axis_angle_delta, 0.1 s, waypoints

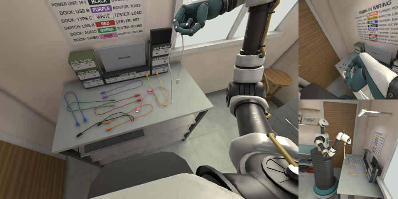R 426 -205 1316, -51 64 -58, 78 63 0, 0, tips 17 39 107, 20 48 107, 7 44 63, -10 43 56, -22 42 51. Base. Head -13 52. Camera 74 -28 1490, 58 -13 -80, -22 -98 0

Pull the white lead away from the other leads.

position: -0.2 0.3 0.1; rotation: -0.45 -0.56 0.69 0.8; gripper: 0.1; thumb: 0.4 2.2 -1.6; index: 0.5 -1.8 -1.7; middle: 0.0 0.0 0.0; ring: 0.1 0.0 0.0; little: 0.1 -0.1 0.1
base: 1.8 -2.8 3.4
